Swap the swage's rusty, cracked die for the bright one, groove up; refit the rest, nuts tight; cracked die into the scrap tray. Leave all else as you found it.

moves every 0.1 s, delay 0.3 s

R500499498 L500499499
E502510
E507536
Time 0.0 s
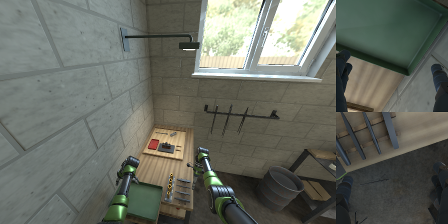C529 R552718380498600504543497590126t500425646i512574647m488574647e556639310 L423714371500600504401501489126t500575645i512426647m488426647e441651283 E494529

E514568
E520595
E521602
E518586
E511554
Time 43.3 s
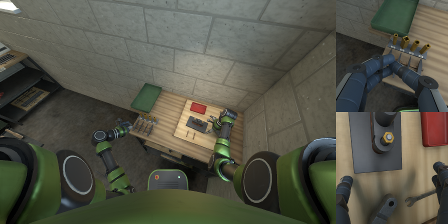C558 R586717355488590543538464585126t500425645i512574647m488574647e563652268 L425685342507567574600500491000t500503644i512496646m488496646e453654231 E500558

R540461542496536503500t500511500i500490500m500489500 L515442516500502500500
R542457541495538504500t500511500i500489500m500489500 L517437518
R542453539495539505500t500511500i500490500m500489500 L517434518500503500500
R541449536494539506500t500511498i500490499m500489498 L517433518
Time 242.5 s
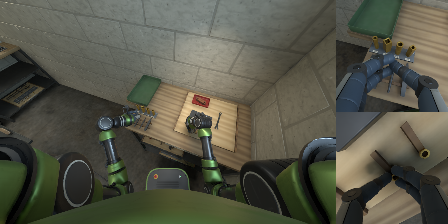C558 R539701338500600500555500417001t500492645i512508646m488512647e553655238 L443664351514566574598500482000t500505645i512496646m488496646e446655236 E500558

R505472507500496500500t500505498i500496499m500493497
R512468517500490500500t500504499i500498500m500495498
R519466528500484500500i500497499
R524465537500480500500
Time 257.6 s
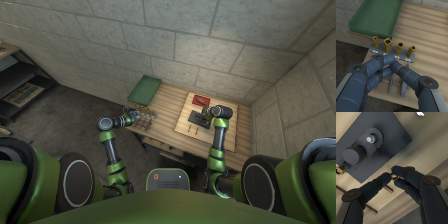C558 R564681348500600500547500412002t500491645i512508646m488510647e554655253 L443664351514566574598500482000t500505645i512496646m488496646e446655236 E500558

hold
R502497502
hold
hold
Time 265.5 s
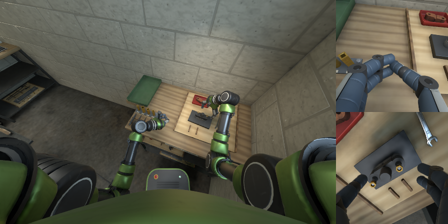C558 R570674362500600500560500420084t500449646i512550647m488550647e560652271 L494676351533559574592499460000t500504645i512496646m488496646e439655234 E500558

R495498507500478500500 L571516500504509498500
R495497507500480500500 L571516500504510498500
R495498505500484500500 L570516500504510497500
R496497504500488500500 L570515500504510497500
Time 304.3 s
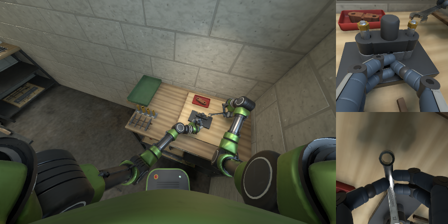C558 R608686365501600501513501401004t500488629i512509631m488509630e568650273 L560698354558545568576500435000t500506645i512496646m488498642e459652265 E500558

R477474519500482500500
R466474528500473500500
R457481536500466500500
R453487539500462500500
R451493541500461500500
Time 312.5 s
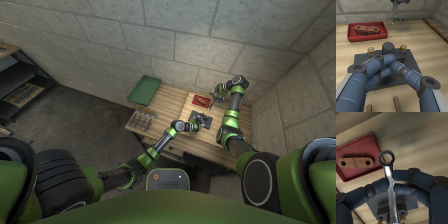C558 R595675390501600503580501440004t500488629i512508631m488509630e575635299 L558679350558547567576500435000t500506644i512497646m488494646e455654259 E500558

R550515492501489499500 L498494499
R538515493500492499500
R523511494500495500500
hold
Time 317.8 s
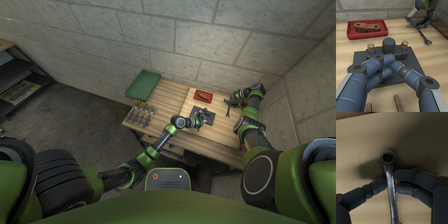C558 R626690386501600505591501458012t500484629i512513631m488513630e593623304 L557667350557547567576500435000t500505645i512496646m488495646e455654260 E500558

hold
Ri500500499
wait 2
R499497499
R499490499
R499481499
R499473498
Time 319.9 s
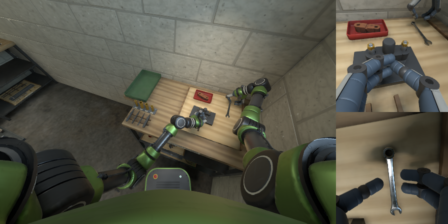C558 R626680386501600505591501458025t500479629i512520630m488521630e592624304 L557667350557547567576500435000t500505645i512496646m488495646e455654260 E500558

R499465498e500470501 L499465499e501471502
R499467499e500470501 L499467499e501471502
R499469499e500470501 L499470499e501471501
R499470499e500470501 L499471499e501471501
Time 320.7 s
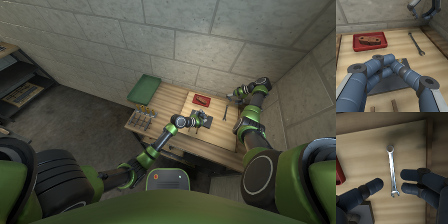C558 R626678385501600505591501458025t500479629i512520630m488521630e592624304 L557666350557547567576500435000t500505645i512496646m488495646e455654260 E500558

R498470499e500470501 L499471499e501471501
R499470499e500470501 L499471499e501471501
R499471499e501470501 L499471499e501471501
R499471498e501470501 L499471499e501471501
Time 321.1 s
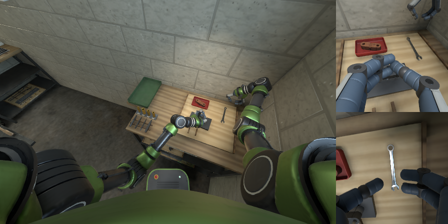C558 R626678385501600505591501458025t500479629i512520630m488521630e592624304 L557666350557547567576500435000t500505645i512496646m488495646e455654260 E500558

R499470498e501470501 L498470499e501471501
R499470498e500470501 L498471498e501471501
R499470499e501470501 L498471498e501471501
R499474499e501470502 L499475498e501472501
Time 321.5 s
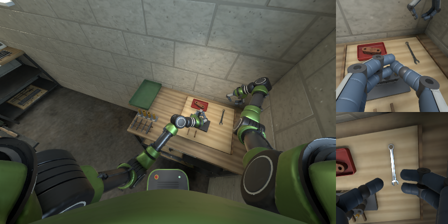C558 R626678385501600505591501458025t500479629i512520630m488521630e592624304 L557666350557547567576500435000t500505645i512496646m488495646e455654260 E500558

R499479499e501472502 L499479499e501473501
R499486499e500479501 L499487499e501481501
hold
hold
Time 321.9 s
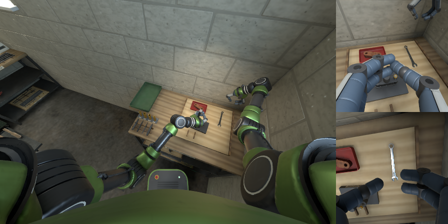C558 R626678385501600505591501458025t500479629i512520630m488521630e592624303 L557666350557547567576500435000t500505645i512496646m488495646e455654260 E500558

hold
hold
Rt500497503i500503503m500503503
Rt500484512i500515512m500515512
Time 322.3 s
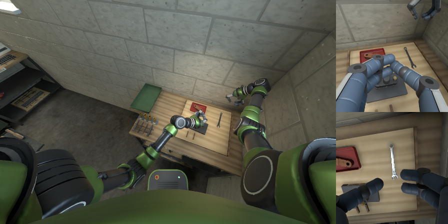C558 R626680385501600505591501458025t500479629i512520630m488521630e592624304 L557668350557547567576500435000t500505645i512496646m488495646e454654260 E500558

Rt500465517i500534517m500534517
Rt500454513i500544513m500543513
Rt500466505i500537504m500537504
hold
Rt500492498i500509498m500510498
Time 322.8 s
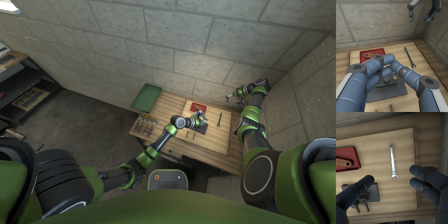C558 R626680385501600505591501458073t500454645i512544646m488544646e592624303 L557667350557547567576500435000t500505645i512496646m488495646e454654259 E500558

Ri500504499
Ri500501500m500500499
R493502493502495497500t500502501i500497501m500498501 L494500499500499500500
R486508485504489494500t500512504i500489503m500491503 L485502499499498500500
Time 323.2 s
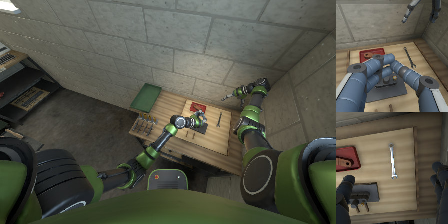C558 R626680385501600505591501458126t500427646i512573647m488573647e592624303 L557667350557547567576500435000t500505645i512496646m488495646e454654259 E500558

R475516474506480490500t500503501i500497501m500497501 L471505499499496501500
R466523465508472487500t500511503i500492502m500490502 L456508498498495501500
R459527459509466486500t500496497i500503498m500502498 L443511498497493502500
R457530455510463485500t500503501i500497501m500498501 L434514499496492502500
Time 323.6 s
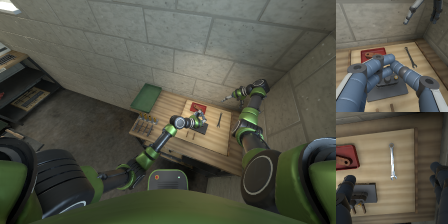C558 R624681383504600508593499464119t500432648i512568648m488569648e590626302 L555668350557547568577500436000t500505645i512496646m488495646e453654259 E500558

R456531454509461486500t500493497i500505498m500505498 L430515499496491502500
R457532454509461487500t500496498 L430516499496490502500
R457532454508460488500 L430516500496490502500
R457532454508460489500 L429516500496490502500
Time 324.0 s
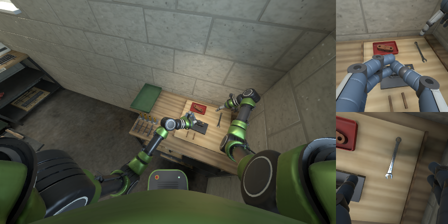C558 R613690372514597521599486498116t500433648i512566648m488567648e579641288 L538672350551551570581499442000t500505645i512496646m488495646e447655252 E500558

R456532456507459490500 L429515500496490502500
R454532458506458492500 L428515499497490502500
R451530474504460494500 L429516499497490502500
R448527496503463496500 L429516499496490502500
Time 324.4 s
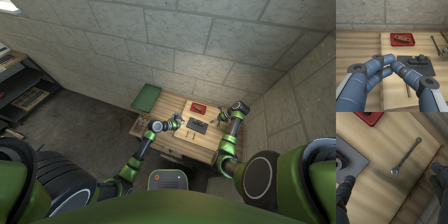C558 R598702357514591538586470542124t500429646i512570647m488570647e564652267 L513678351541555572587498451000t500505645i512496646m488495646e439655240 E500558

R450522514501469498500 L429516500496490502500
R456517522500475500500 L430516501496490502500
R469510518500483500500 L430516501496490502500
R483505511 L430516500496490503500
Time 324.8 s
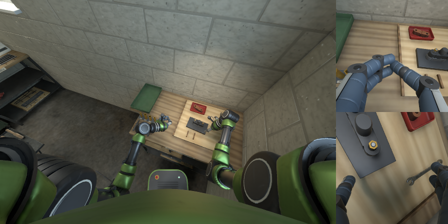C558 R584710352503589545563463569124t500429646i512570647m488570647e559654260 L494682351534558574591498460000t500505645i512496646m488495646e439655234 E500558

L429515499496490503500
R498499500 L429516498496490503500
L433515498496491502500
L439514499496491502500
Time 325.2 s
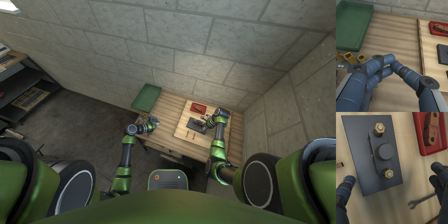C558 R575713357495589545549463579124t500429646i512570647m488570647e559654263 L471687351525562574595498469000t500505645i512496646m488495646e442654228 E500558

L451511500497493502500
L464508500498494502500
L477505500
hold
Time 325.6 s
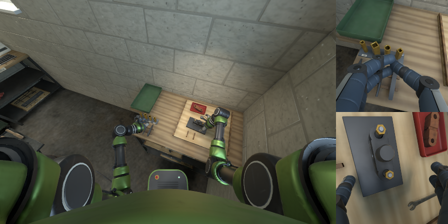C558 R574713357495589545549463579124t500429646i512570647m488570647e559654264 L451692351517565574598499479000t500505645i512496646m488495646e446654230 E500558

hold
hold
hold
L500499499
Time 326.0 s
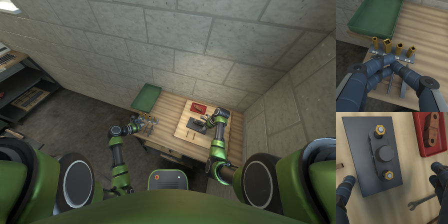C558 R574713357495589545549463579124t500429646i512570647m488570647e559654264 L443694351513567573598500482000t500505645i512496646m488495646e447654232 E500558

hold
hold
R501500499 L501499499
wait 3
R500500499499500500500
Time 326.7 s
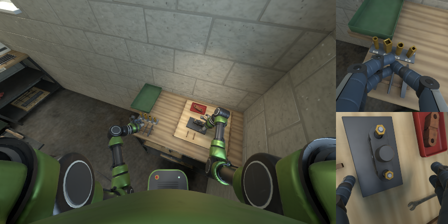C558 R574713357495589545549463579124t500429646i512570647m488570647e559654264 L443694351513567573598500483000t500505645i512496646m488495646e447654232 E500558

R499507499496499502500
R499515499491498504500
R500527500486497507500
R500534501483496509500
R501536501481495509500
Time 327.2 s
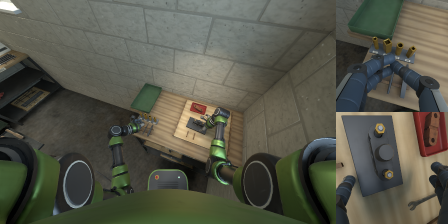C558 R575714357494590544549464580124t500429646i512570647m488570647e559653265 L443694351513567573598500483000t500505645i512496646m488495646e447654232 E500558

R501534501482495509500
R501528501484495508500
R500521499487496506500
R500513498
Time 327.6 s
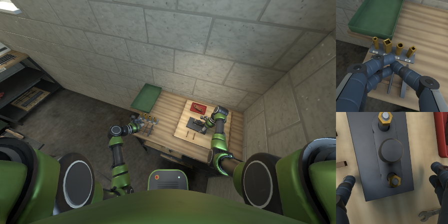C558 R574724357485595528548482586124t500429646i512570647m488570647e563650277 L443694351513567573598500483000t500505645i512496646m488495646e447654232 E500558

hold
hold
hold
R499499499500500500500
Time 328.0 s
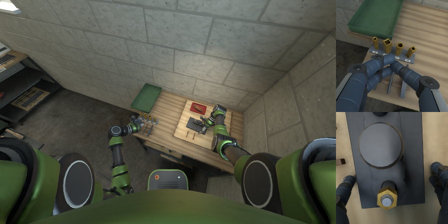C558 R574732357477597512544500590124t500429646i512570647m488570647e569641292 L443694351513567573598500483000t500505645i512496646m488495646e447654231 E500558

hold
hold
R500499499t500508500i500492500m500492500
Rt500511500i500488500m500488500
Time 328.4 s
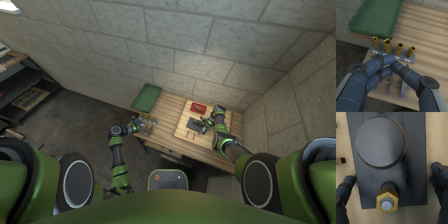C558 R574732357477597511544500590124t500429646i512570647m488570647e569641293 L443694351513567573598500483000t500505645i512496646m488495646e447654232 E500558

Rt500511500i500489500m500489500
Rt500502500i500490500m500490500
Rt500511502i500494501m500493501
Rt500525502i500484502m500483502
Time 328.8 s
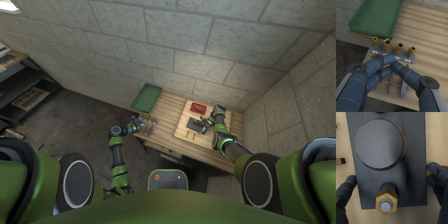C558 R574732357477597511544500590108t500436646i512561647m488561647e569641293 L443694351513567573598500483000t500505645i512496646m488495646e447654232 E500558

Rt500537500i500476502m500475502
Rt500535500i500475502m500474502
Rt500536499i500471501m500470501
hold
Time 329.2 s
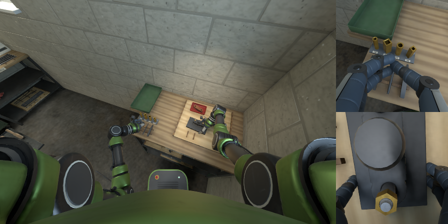C558 R574732357477597511544500590105t500438646i512560647m488560647e569641293 L443694351513567573598500483000t500505645i512496646m488495646e447654231 E500558

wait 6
R503498500500502500500
R507498500500505500500
R513498499500510500500
R519499498500514500500
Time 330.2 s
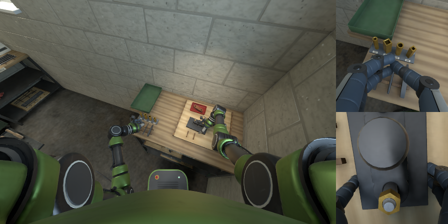C558 R574733357477597511544500590104t500440646i512560647m488560647e569641293 L443694351513567573598500483000t500505645i512496646m488495646e447654232 E500558

R522499496499519500500
R523498494499522501500
R521498492499525500500t500538499i500475500m500471500
R519498490499527500500
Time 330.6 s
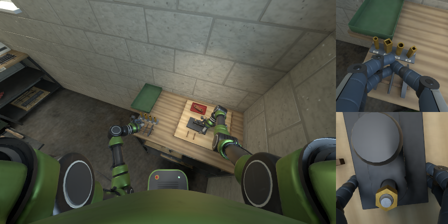C558 R577733357477597513549499587104t500438645i512558647m488560647e571642291 L444694351513567573598500483000t500505645i512496646m488495646e448654232 E500558

R516498489499528500500
R514498488499529501500
R511498488499529501500
R509498490499530501500
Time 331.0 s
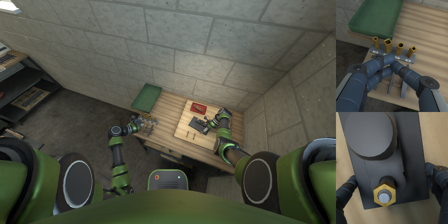C558 R581733355481596518567499575104t500438645i512558647m488560647e571645285 L443694351513567573598500483000t500505645i512496646m488495646e448654231 E500558

R506498491499530501500
R504498493499530501500
R503498493500530501500
R502498494500530501500
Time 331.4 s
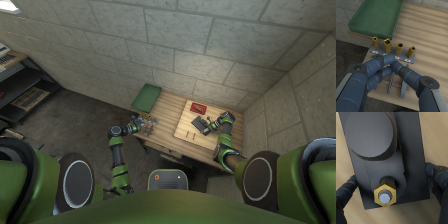C558 R585733352486596522584500555104t500439645i512558647m488561647e570648277 L443694351513567573598500483000t500505645i512496646m488495646e447654231 E500558

R501498495500530501500
R499498496499530501500
R496498497500531501500
R492498499500531501500
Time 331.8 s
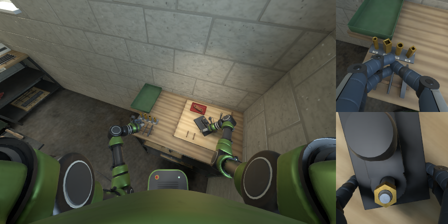C558 R586733351492596525595499530104t500439645i512559647m488561647e567651270 L443694351513567573598500483000t500505645i512496646m488495646e447654232 E500558

R489498501500530501500
R487498503500528501500
R486498504500526501500
R485498505501523501500
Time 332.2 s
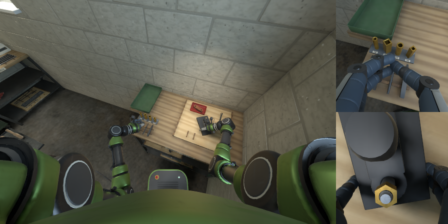C558 R584733350501597526600500500104t500439645i512559647m488561647e562654262 L443694351513567573598500483000t500505645i512496646m488495646e447654232 E500558

R482498506501520501500
R478498507501516501500
R474498509500512501500i500473500m500467500
R471498510
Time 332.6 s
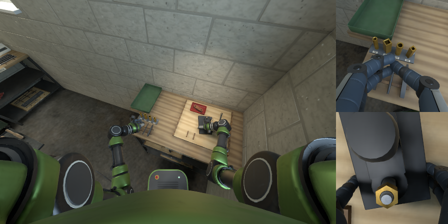C558 R580733352506597525597500477104t500440645i512559647m488562646e558655258 L443694351513567573598500483000t500505645i512496646m488495646e447654232 E500558

R469498510t500533500i500470501m500465501
R467497511
R466497511501499500500t500530499i500466501m500461501
R465498511
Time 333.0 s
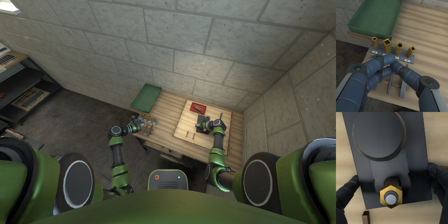C558 R574733354509597524594500466104t500443645i512563646m488564645e556655257 L443694351513567573598500483000t500505645i512496646m488495646e446654232 E500558

R465498511501496500500
R466498511500496500500
R466498511
R466497511500496500500
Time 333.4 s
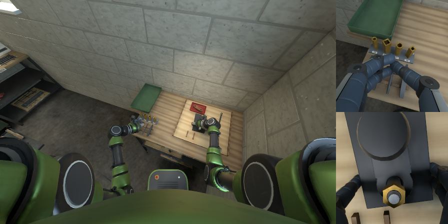C558 R565733358509597524593500463104t500444646i512564646m488566645e555655257 L443694352513567573598500483000t500505645i512496646m488495646e446654232 E500558

R467497511 L498500499
R468497510500495500500
R473498509
hold
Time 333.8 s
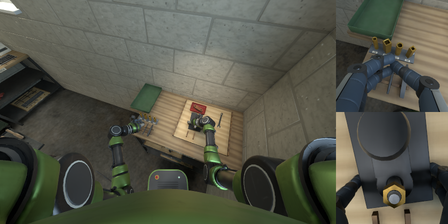C558 R557733361509597524593500463104t500444646i512564646m488566645e554655259 L443694352513567573598500483000t500505645i512496646m488495646e446654232 E500558

hold
hold
hold
R497497499500498500500t500515501i500482503m500480503 L498500498t500504502i500495502m500496502
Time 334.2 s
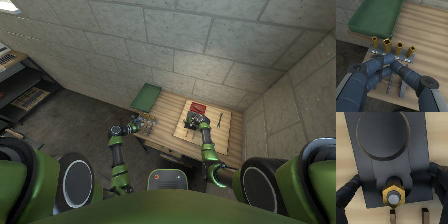C558 R549733364509597524594500465104t500444646i512564646m488566645e554654262 L443694351513567573598500483000t500505645i512496646m488495646e447654232 E500558

R499497499500500500500t500501500i500500501m500500501 Lt500531508i500469507m500471507
Rt500499500i500501500m500501500 Lt500556505i500451505m500443504
R500498499t500497500i500502500m500502500 L498499498t500558500i500446500m500438498
Rt500496500i500502500m500502500 Lt500543493i500455494
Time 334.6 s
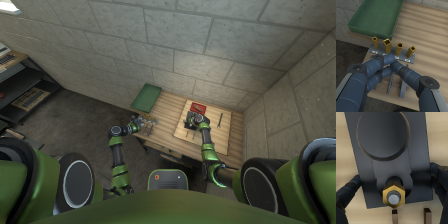C558 R549733364509597524594500465104t500444646i512564646m488566645e553654262 L443694351513567573598500483000t500506645i512495647m488495646e446654232 E500558

R500498498t500489500i500505501m500505501 L500499498m500479494
R501490498t500486500i500506501m500505501
R501480498m500503501
R501465499t500492500m500500501
